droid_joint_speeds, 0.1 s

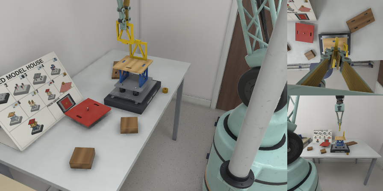R joints 1 21 103 -1 55 -14, 729 -14 402, 2 -1 -100, 23 -97 1, 6. Torso joints 110. Base. Camera -131 674 722, 60 -57 -55, -69 -73 1

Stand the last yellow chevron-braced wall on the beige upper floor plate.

[-0.10, -0.04, 0.49, 0.04, -0.45, -0.34, 1.00, 0.000, 0.000, 0.000, 0.00]
